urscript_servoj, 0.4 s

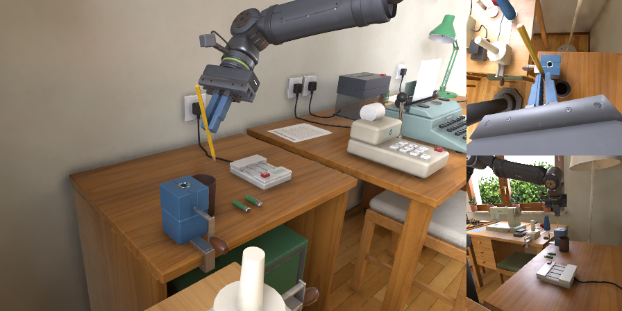R joints -13 58 47 41 81 -103, 680 294 966, -19 62 -76, 96 29 0, 6. Camera 164 693 1169, 69 -62 -38, -65 -76 4
servoj([-0.2189, 1.0115, 0.8203, 0.7075, 1.4182, -1.7999])
rq_move(240)

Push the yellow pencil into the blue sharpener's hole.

servoj([-0.2349, 0.9594, 1.0647, 1.1248, 1.1536, -1.8593])
rq_move(255)
